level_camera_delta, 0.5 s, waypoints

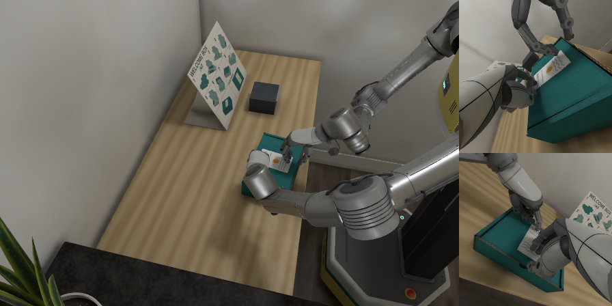R 224 919 774, -4 100 1, -94 -4 34, 23, tips 15 31 134, 24 70 135, 6 71 135, -12 71 131. L 89 952 748, -18 93 31, -23 26 -94, 0, tips 27 -86 102, 29 -110 134, 5 -44 70, -11 -41 64. Base. Camera 1806, 0 75 66, 100 0 0

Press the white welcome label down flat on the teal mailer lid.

R443487527485502480523t498489500i500511500m500511500r500512500 L492488425497497502500t500500501i501497498m500500499r500500500 B500500500
